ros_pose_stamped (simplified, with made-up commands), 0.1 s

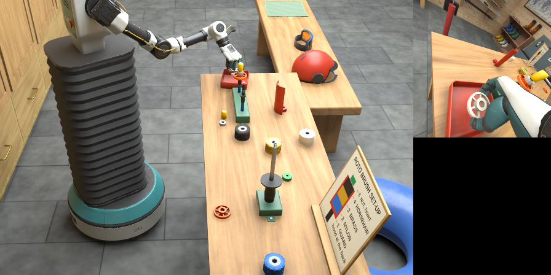R 597 -308 951, 0 0 -100, 27 -96 0, 58, tips 16 9 125, 23 82 126, 6 83 125, -10 42 58, -22 41 53. Base. Camera -658 -2038 2152, 42 67 -61, 85 -53 0
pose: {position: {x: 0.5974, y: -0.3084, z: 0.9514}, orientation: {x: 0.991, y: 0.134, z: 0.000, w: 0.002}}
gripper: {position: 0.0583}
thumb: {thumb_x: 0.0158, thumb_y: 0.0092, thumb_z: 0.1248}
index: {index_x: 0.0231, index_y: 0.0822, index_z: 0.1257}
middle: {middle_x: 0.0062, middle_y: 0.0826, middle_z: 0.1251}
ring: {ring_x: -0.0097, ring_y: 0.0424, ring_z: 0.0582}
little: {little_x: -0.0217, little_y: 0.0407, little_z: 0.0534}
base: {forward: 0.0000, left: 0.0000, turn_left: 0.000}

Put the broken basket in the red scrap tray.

pose: {position: {x: 0.5980, y: -0.3087, z: 0.9480}, orientation: {x: 0.991, y: 0.134, z: 0.001, w: 0.002}}
gripper: {position: 0.0436}
thumb: {thumb_x: 0.0161, thumb_y: 0.0153, thumb_z: 0.1247}
index: {index_x: 0.0236, index_y: 0.0798, index_z: 0.1256}
middle: {middle_x: 0.0062, middle_y: 0.0793, middle_z: 0.1253}
ring: {ring_x: -0.0098, ring_y: 0.0426, ring_z: 0.0579}
little: {little_x: -0.0215, little_y: 0.0408, little_z: 0.0534}
base: {forward: 0.0001, left: 0.0000, turn_left: 0.000}
